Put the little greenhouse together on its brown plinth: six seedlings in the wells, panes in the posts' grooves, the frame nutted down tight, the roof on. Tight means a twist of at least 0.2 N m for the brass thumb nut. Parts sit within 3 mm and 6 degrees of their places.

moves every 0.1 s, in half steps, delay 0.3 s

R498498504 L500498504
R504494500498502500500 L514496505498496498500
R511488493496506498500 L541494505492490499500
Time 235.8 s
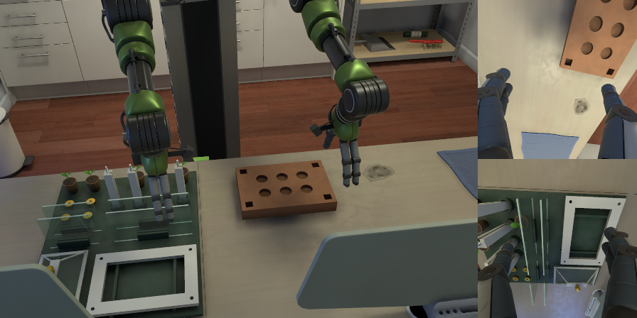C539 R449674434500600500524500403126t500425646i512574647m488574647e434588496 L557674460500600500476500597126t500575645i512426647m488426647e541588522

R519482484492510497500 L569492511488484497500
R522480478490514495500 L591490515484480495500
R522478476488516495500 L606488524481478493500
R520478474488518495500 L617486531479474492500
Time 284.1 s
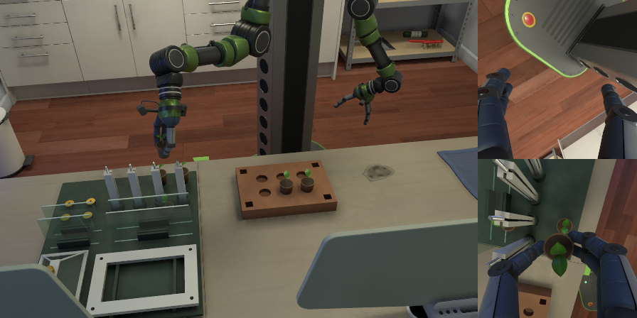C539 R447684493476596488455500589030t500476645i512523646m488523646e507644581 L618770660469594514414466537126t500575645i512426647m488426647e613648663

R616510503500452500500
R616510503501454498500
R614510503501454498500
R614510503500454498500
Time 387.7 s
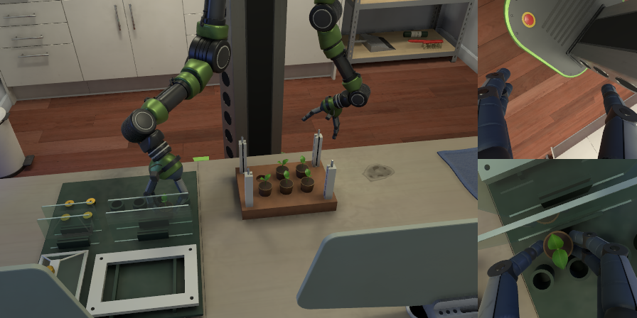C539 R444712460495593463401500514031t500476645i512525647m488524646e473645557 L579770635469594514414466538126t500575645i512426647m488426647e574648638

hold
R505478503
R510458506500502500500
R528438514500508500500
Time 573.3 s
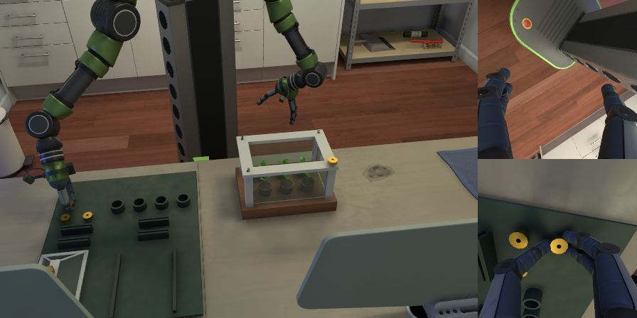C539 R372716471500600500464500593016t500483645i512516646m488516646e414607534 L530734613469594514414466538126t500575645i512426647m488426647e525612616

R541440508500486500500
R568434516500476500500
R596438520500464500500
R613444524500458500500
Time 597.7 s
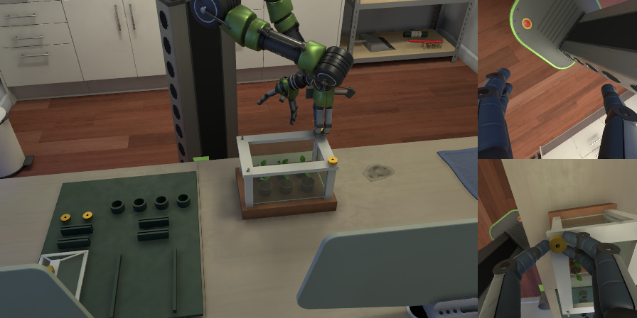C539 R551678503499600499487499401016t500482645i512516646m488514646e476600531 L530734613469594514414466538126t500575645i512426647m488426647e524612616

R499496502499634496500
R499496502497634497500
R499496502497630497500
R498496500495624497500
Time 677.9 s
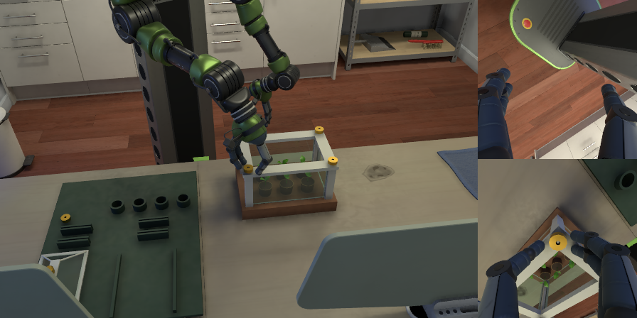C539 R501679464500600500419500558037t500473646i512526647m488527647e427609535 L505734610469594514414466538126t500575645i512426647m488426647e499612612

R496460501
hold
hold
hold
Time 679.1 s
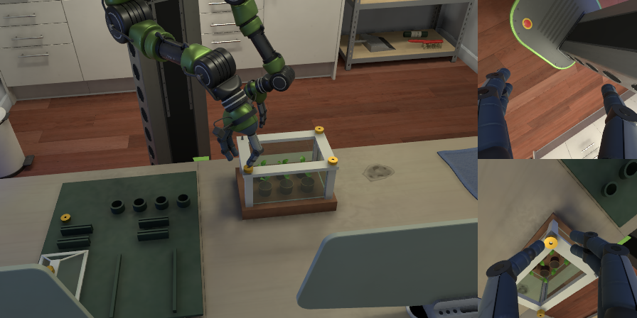C539 R490670462499600499420500560036t500473646i512526647m488526647e412610535 L494734609468594513414465538126t500575645i512426647m488426647e484612611

B491483501
hold
hold
hold
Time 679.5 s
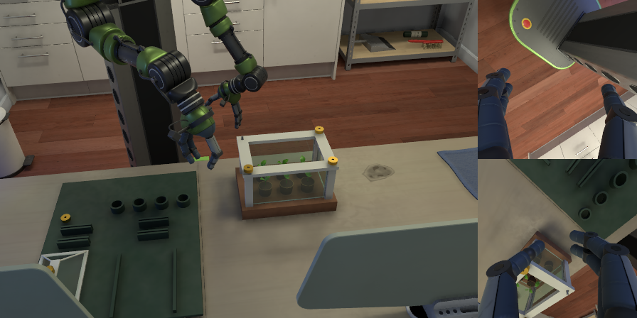C539 R469670460501600500420501560036t500473646i512526647m488526647e397610533 L473734607470594514413467538126t500575645i512426647m488426647e469612610

hold
hold
hold
hold
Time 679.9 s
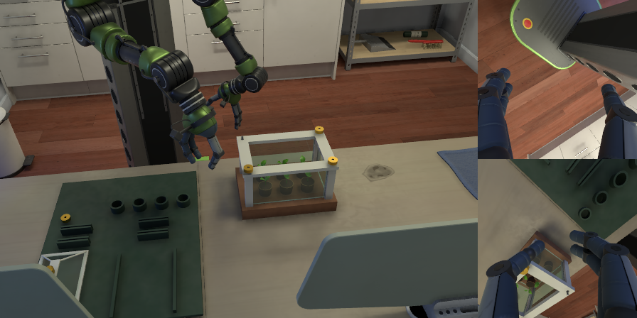C539 R473670460499600499420500560036t500473646i512526647m488526647e397610533 L476734607468594513414465537126t500575645i512426647m488426647e470612610

hold
hold
hold
hold
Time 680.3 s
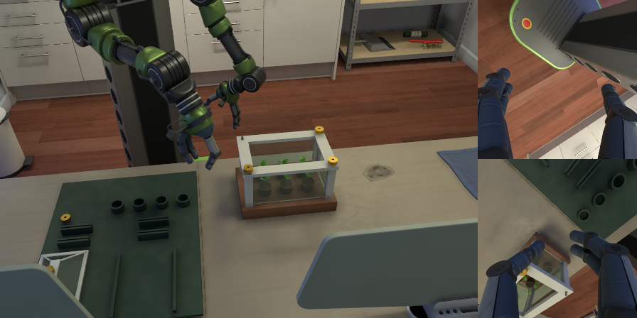C539 R470670460500600499420500560036t500473646i512526647m488526647e397610533 L474734607469594514414466537126t500575645i512426647m488426647e469612610

hold
R478504501
R457508500500498500500
R432516500500496500500
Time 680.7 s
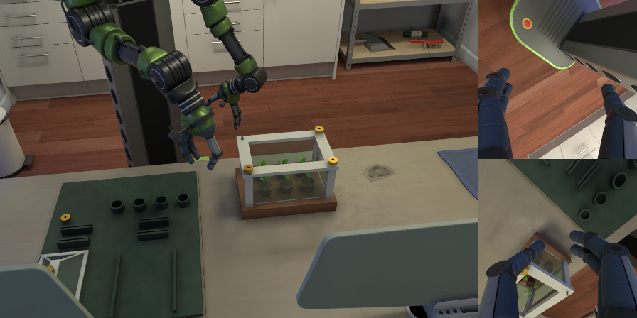C539 R471670460500600499420500560036t500473646i512526647m488526647e397610533 L475734607469594513414466537126t500575645i512426647m488426647e470612610

R413520498500494500500
R395526501500494500500
R385528499500494500500
R378532498500492500500
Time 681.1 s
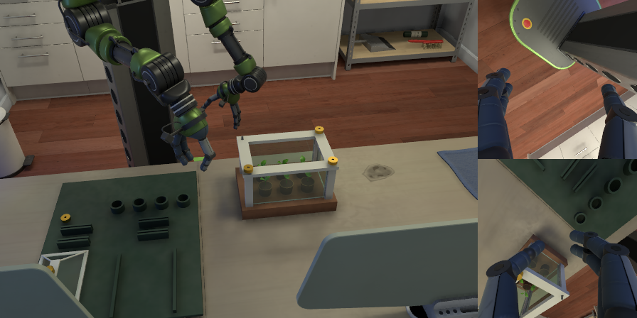C539 R464672460500600499419500559036t500473646i512526647m488526647e392611537 L475734607469594513414466537126t500575645i512426647m488426647e470612610

R376532499500492500500
R376536499500490500500
R379538500500492500500
R379540500500492500500
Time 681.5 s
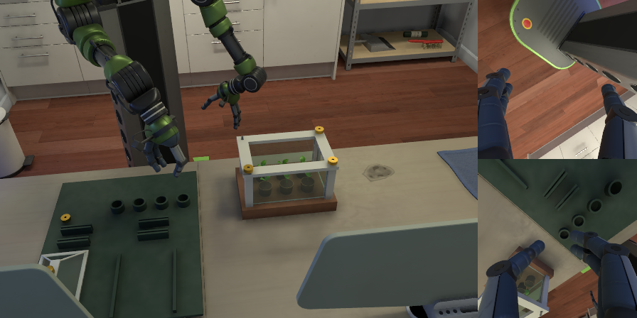C539 R444677459500600500417500555036t500473646i512526647m488526647e385612544 L475734607469594513414466537126t500575645i512426647m488426647e470612610

R381542500500492500500
R381544500500490502500
R381546500499490502500
R383548499499490502500
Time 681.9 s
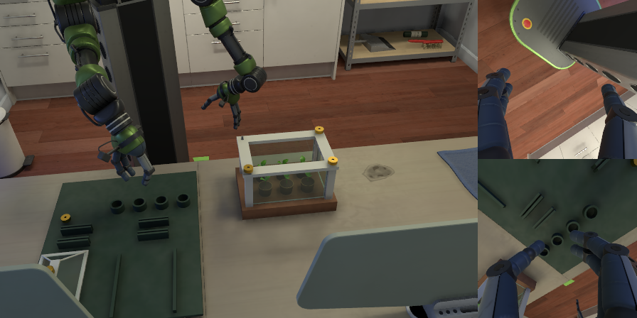C539 R423684459501600500414501551036t500473646i512526647m488526647e382612549 L475734607469594513414466537126t500575645i512426647m488426647e470612610

R383550499500492500500
R384550497500492500500
R385550499500492502500
R391548499500492502500
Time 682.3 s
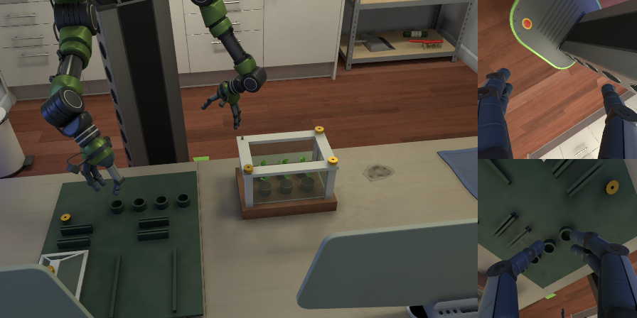C539 R403692459501600500411501546036t500473646i512526647m488526647e382612549 L475734607469594513414466537126t500575645i512426647m488426647e470612610

R401544499500494502500
R418538501500494502500
R436530501
R461518501
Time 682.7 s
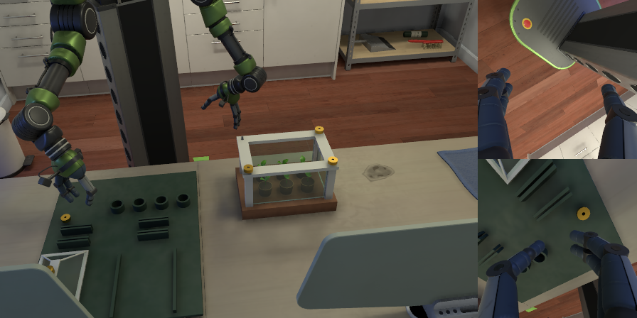C539 R384701458501600500409501542036t500473646i512526647m488526647e381612543 L475734607469594513414466537126t500575645i512426647m488426647e470612610

hold
R494500501
R499498502
hold
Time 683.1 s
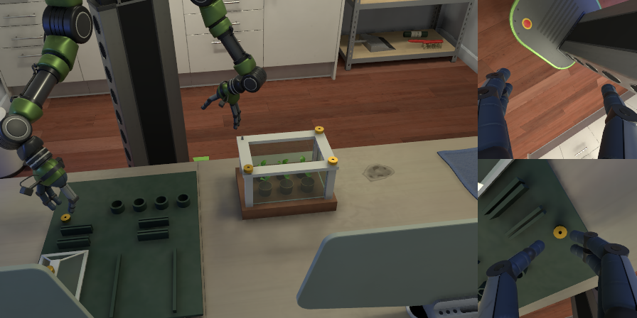C539 R373706458501600500408500540036t500473646i512526647m488526647e379612539 L475734607469594513414466537126t500575645i512426647m488426647e470612610

hold
hold
hold
R502498501
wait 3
R500514502
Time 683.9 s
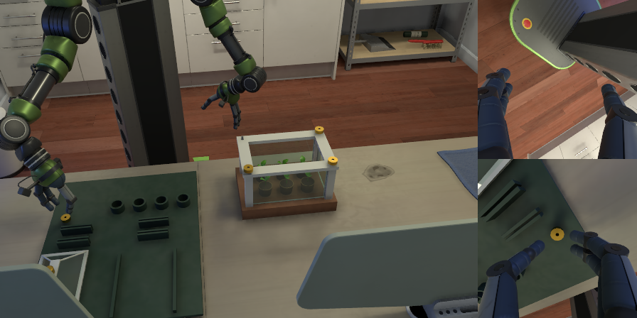C539 R373706458500600500408500540036t500473646i512526647m488526647e379612539 L475734607469594514414466537126t500575645i512426647m488426647e470612610

R500530502
R500542502
R498544500
R499540502
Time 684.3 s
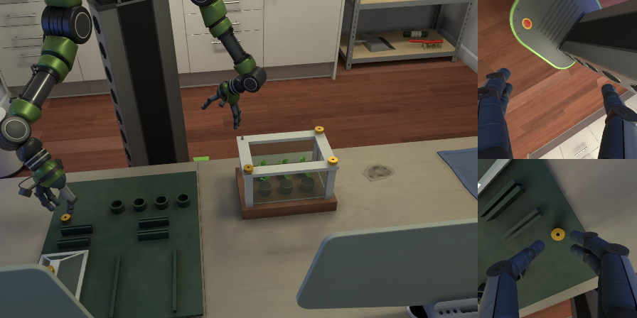C539 R373708458500600500408500540036t500473646i512526647m488526647e379612538 L475734607469594513414466537126t500575645i512426647m488426647e470612610

R499532502
R500520502
hold
hold
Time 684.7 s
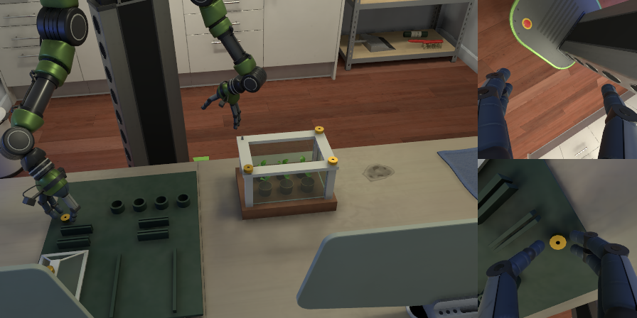C539 R373715458500600500408500540036t500473646i512526647m488526647e377611533 L475734607469594514414466537126t500575645i512426647m488426647e470612610

hold
Rt500504500i500496500m500495500
Rt500512500i500488500m500487500
Rt500512500i500488500
Rt500503499i500497499m500497499
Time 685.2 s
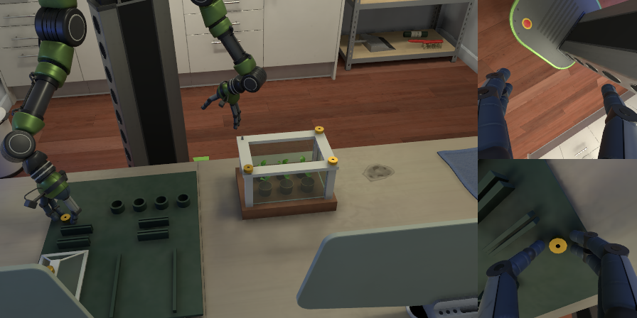C539 R373716458500600500408500540036t500473646i512526647m488526647e377611533 L475734607469594513414466537126t500575645i512426647m488426647e470612610

Rt500506498i500495498m500495498
Rt500509496i500493497m500493497
Rt500509497i500493498m500493498
hold
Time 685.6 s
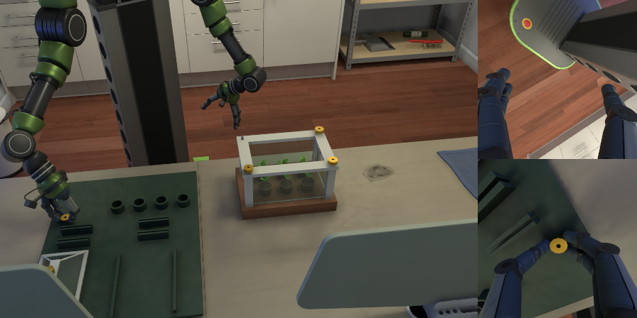C539 R373716458500600500408500540019t500481645i512517647m488517647e377611533 L475734607469594513414466537126t500575645i512426647m488426647e470612610

hold
R505478503
R512458505500496500500
R532438513500488500500
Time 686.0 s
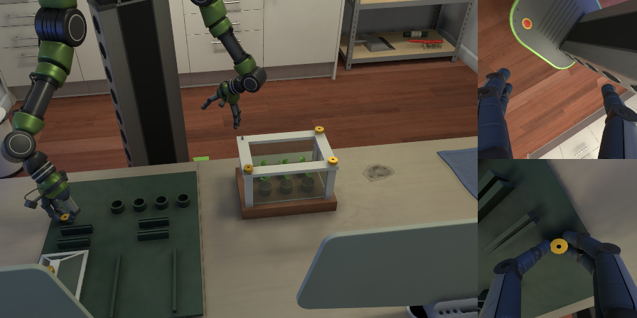C539 R373716458500600500408500540016t500483645i512516646m488516646e377611533 L475734607469594514414466537126t500575645i512426647m488426647e470612610

R554430520500478500500
R579430528500466500500
R594432533500460500500
R601436535500456500500
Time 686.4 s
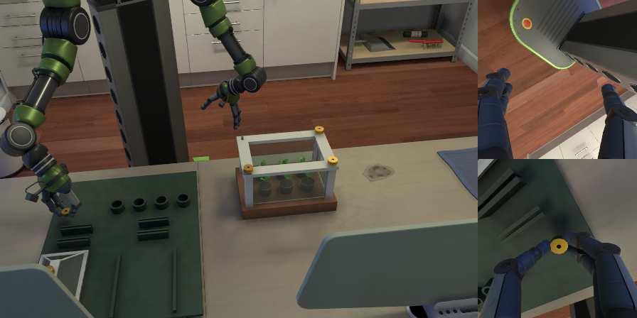C539 R378708459500600500406500535016t500483645i512516646m488516646e380612540 L475734607469594514414466537126t500575645i512426647m488426647e470612610

R603438535500456498500
R599442536500454498500
R597444534500454498500
R594446533501454498500
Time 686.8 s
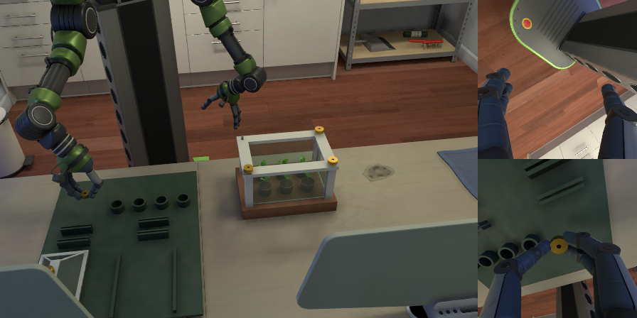C539 R395697465499600500401499511016t500483645i512516646m488516646e382612548 L475734607469594514414466537126t500575645i512426647m488426647e470612610

R594446531501456498500
R594450531502456500500
R594452533500454500500
R594456533500454498500
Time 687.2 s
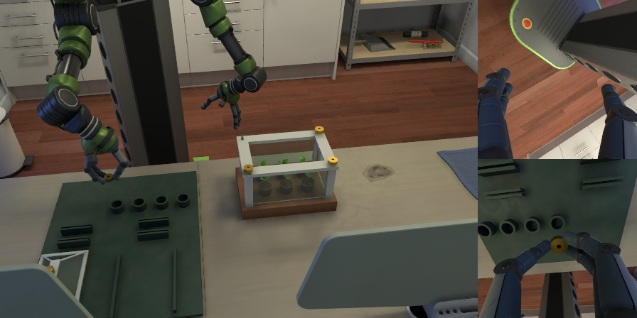C539 R411687470500600500401499484016t500483645i512516646m488516646e382612551 L475734607469594514414466537126t500575645i512426647m488426647e470612610

R592458531501454498500
R594458531501454498500
R594460531502454500500
R594462533502456500500
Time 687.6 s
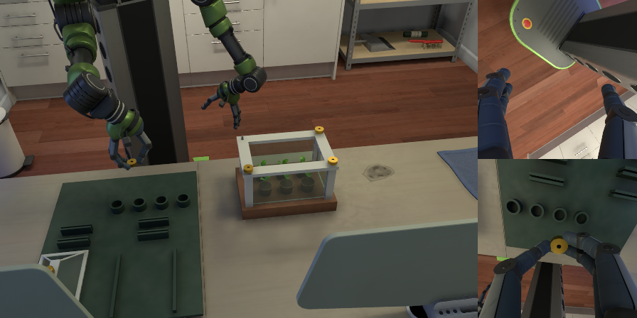C539 R427680476499600499409499458016t500483645i512516646m488516646e382612549 L475734607469594514414466537126t500575645i512426647m488426647e470612610

R596464532502456500500
R599466534501456498500
R599468534500454498500
R601470535500454498500
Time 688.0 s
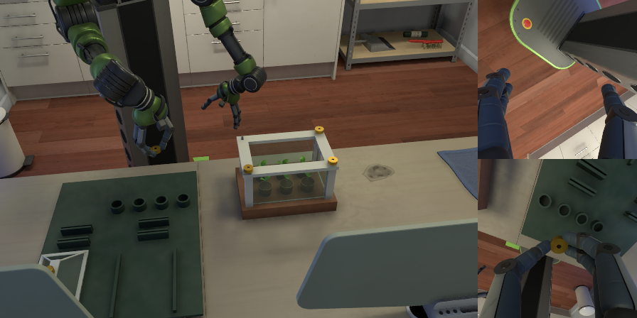C539 R443673481499600500424499435016t500483645i512516646m488516646e385612543 L475734607469594514414466537126t500575645i512426647m488426647e470612610

R603472535500454500500
R608474538502456500500
R610474537502456500500
R615474540502456500500
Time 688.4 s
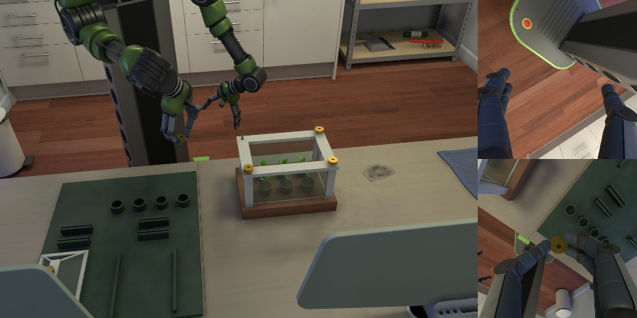C539 R461668486499600499444499417016t500483645i512516646m488516646e393611536 L475734607469594514414466537126t500575645i512426647m488426647e470612610

R617476540500456498500
R612482539500458498500
R603494537500464498500
R576514527502476500500
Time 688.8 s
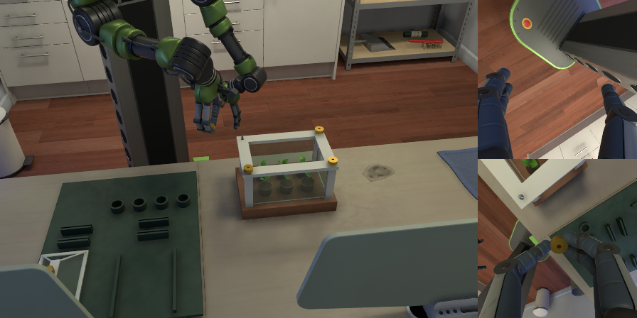C539 R481664493499600499468499405016t500483645i512516646m488516646e407607529 L475734607469594514414466537126t500575645i512426647m488426647e470612610

R547530517502486500500
R521526509
R505514505
hold
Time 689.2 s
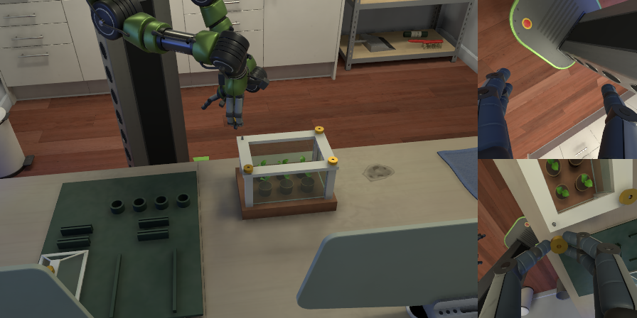C539 R495666498499600500484500401016t500483645i512516646m488516646e420601526 L475734607469594513414466537126t500575645i512426647m488426647e469612610

hold
hold
hold
hold
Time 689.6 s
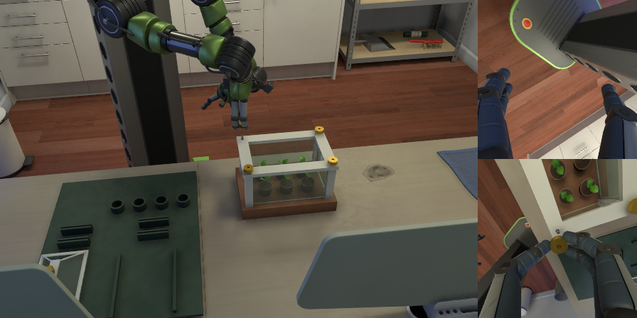C539 R496668498500600500485500401016t500483645i512516646m488516646e421601525 L475734607469594513414466537126t500575645i512426647m488426647e469612610

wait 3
R498500500
R498506500
R498510500
R498512500
R498512500
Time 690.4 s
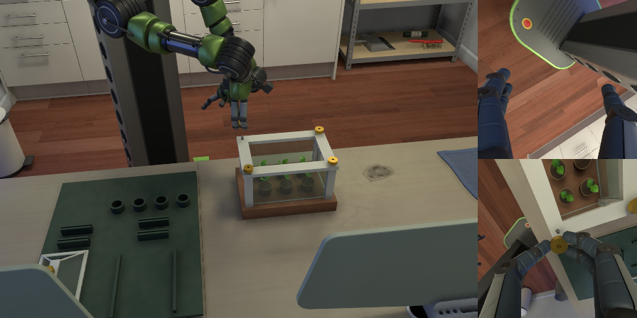C539 R496668498500600500485500401016t500483645i512516646m488516646e421601525 L475734607469594513414466537126t500575645i512426647m488426647e469612610

R498512500
R499514502
R499514502
R499512502
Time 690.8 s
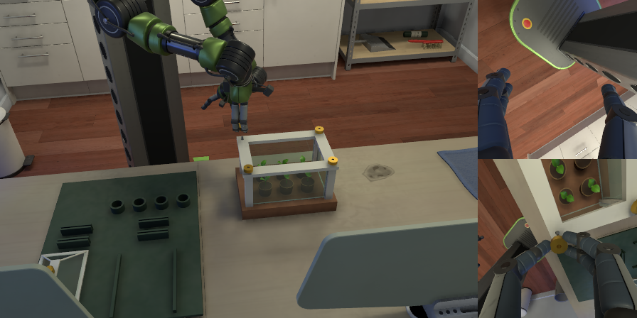C539 R497671498500600500485500401016t500483645i512516646m488516646e421600525 L475734607469594513414466537126t500575645i512426647m488426647e469612610

R498512500
R498512500
R498512500
R499514502
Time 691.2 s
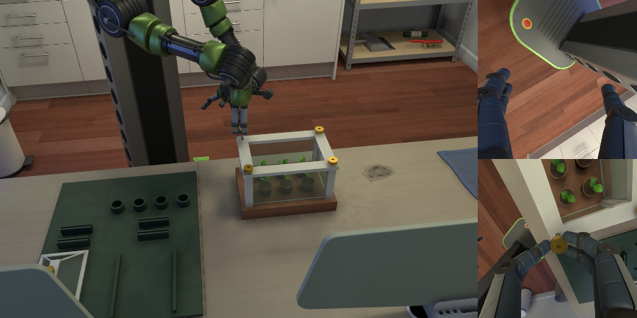C539 R497673498500600500485500401016t500483645i512516646m488516646e422600525 L475734607469594513414466537126t500575645i512426647m488426647e469612610

R499514502
R498512500
R498512500
R498512500
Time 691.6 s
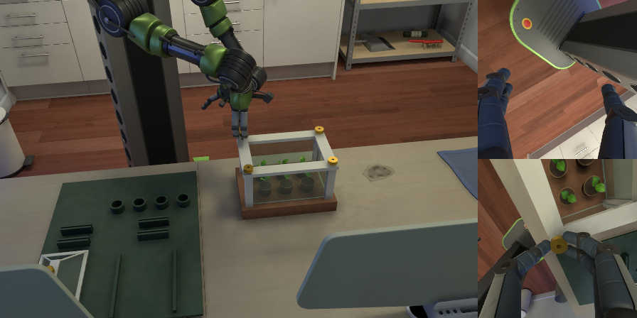C539 R497676498500600500485500401016t500483645i512516646m488516646e422600524 L475734607469594513414466537126t500575645i512426647m488426647e469612610

R498510500
hold
hold
hold
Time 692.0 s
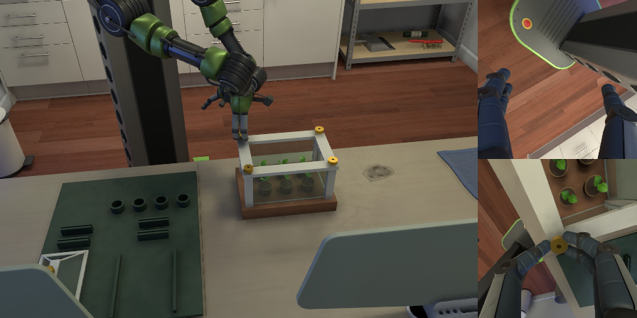C539 R497678498500600500485500401016t500483645i512516646m488516646e423599524 L475734607469594513414466537126t500575645i512426647m488426647e469612610

R498500500500538498500i500493498m500492498
R498500500500576498500t500508497m500492497
R497500503500604498500
R497500503500612500500t500509497
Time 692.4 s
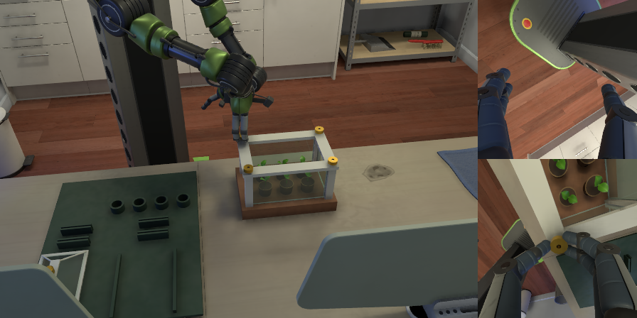C539 R497678498500600500480500402016t500483645i512516646m488516646e422600524 L475734607469594513414466537126t500575645i512426647m488426647e469612610

R497500503501616498500
R497500503501616498500
R497500503500616498500
R497500503500616498500
